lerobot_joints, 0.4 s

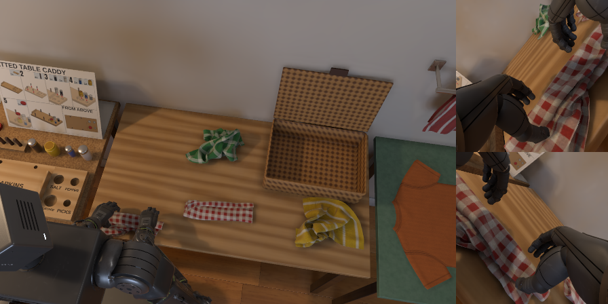R joints -16 29 -47 113 -33 -50 57, 309 -87 29, 17 0 -98, 96 21 17, 44, tips 12 11 104, 18 68 106, 3 68 105, -10 68 102, -23 69 92. L joints -14 25 -50 112 -34 -51 54, 306 53 30, 18 0 -98, -95 27 -17, 49, tips 13 -9 104, 17 -70 105, 3 -70 106, -10 -70 102, -23 -72 92. Torso joints 855. Base. Camera -51 -435 1420, 45 6 -89, 15 -99 1
{"right_j1.pos": -16.0, "right_j2.pos": 29.3, "right_j3.pos": -47.4, "right_j4.pos": 113.3, "right_j5.pos": -33.2, "right_j6.pos": -50.1, "right_j7.pos": 57.3, "right_grip.pos": 55, "right_thumb_x.pos": 12.4, "right_thumb_y.pos": 10.6, "right_thumb_z.pos": 104.4, "right_index_x.pos": 17.8, "right_index_y.pos": 67.5, "right_index_z.pos": 105.5, "right_middle_x.pos": 3.4, "right_middle_y.pos": 67.8, "right_middle_z.pos": 105.1, "right_ring_x.pos": -10.4, "right_ring_y.pos": 67.8, "right_ring_z.pos": 102.0, "right_little_x.pos": -23.2, "right_little_y.pos": 69.3, "right_little_z.pos": 91.7, "left_j1.pos": -14.3, "left_j2.pos": 25.4, "left_j3.pos": -50.5, "left_j4.pos": 111.6, "left_j5.pos": -34.2, "left_j6.pos": -51.1, "left_j7.pos": 53.7, "left_grip.pos": 61, "left_thumb_x.pos": 12.8, "left_thumb_y.pos": -8.6, "left_thumb_z.pos": 104.5, "left_index_x.pos": 17.4, "left_index_y.pos": -70.3, "left_index_z.pos": 105.0, "left_middle_x.pos": 3.1, "left_middle_y.pos": -70.0, "left_middle_z.pos": 105.7, "left_ring_x.pos": -10.4, "left_ring_y.pos": -70.3, "left_ring_z.pos": 102.1, "left_little_x.pos": -22.9, "left_little_y.pos": -71.7, "left_little_z.pos": 91.5, "t1.pos": 854.5, "forward.pos": 0.0, "left.pos": 0.0, "turn_left.pos": 0.0}

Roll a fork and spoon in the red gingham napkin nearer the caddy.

{"right_j1.pos": -16.3, "right_j2.pos": 29.8, "right_j3.pos": -47.4, "right_j4.pos": 114.9, "right_j5.pos": -32.6, "right_j6.pos": -51.2, "right_j7.pos": 56.7, "right_grip.pos": 55, "right_thumb_x.pos": 12.4, "right_thumb_y.pos": 10.5, "right_thumb_z.pos": 104.5, "right_index_x.pos": 17.7, "right_index_y.pos": 67.0, "right_index_z.pos": 105.7, "right_middle_x.pos": 3.6, "right_middle_y.pos": 67.5, "right_middle_z.pos": 105.0, "right_ring_x.pos": -10.4, "right_ring_y.pos": 67.9, "right_ring_z.pos": 101.9, "right_little_x.pos": -23.2, "right_little_y.pos": 69.5, "right_little_z.pos": 91.7, "left_j1.pos": -14.6, "left_j2.pos": 25.8, "left_j3.pos": -50.5, "left_j4.pos": 113.2, "left_j5.pos": -33.6, "left_j6.pos": -52.2, "left_j7.pos": 53.0, "left_grip.pos": 61, "left_thumb_x.pos": 12.7, "left_thumb_y.pos": -8.8, "left_thumb_z.pos": 104.4, "left_index_x.pos": 17.2, "left_index_y.pos": -69.8, "left_index_z.pos": 105.1, "left_middle_x.pos": 3.1, "left_middle_y.pos": -69.6, "left_middle_z.pos": 105.5, "left_ring_x.pos": -10.5, "left_ring_y.pos": -70.2, "left_ring_z.pos": 101.9, "left_little_x.pos": -22.7, "left_little_y.pos": -71.6, "left_little_z.pos": 91.8, "t1.pos": 854.5, "forward.pos": -0.1, "left.pos": -0.1, "turn_left.pos": 0.0}
